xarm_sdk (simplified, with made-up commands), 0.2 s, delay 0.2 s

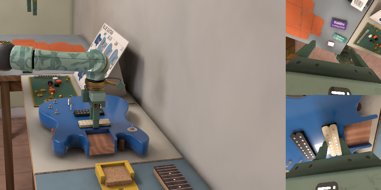R 465 -654 69, 0 1 -100, -17 -99 -1, 39. L 490 320 292, 0 0 -100, 0 -100 0, 110. Base. Camera -8 -1820 627, 46 82 -34, 88 -47 7
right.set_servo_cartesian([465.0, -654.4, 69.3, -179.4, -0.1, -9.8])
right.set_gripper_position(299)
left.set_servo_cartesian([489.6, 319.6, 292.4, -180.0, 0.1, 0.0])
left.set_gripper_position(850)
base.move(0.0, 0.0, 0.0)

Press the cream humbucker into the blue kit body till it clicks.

right.set_servo_cartesian([465.2, -654.1, 56.2, -179.4, -0.1, -9.8])
right.set_gripper_position(237)
left.set_servo_cartesian([489.6, 319.7, 292.4, -180.0, 0.0, 0.1])
base.move(0.0, -0.1, 0.0)
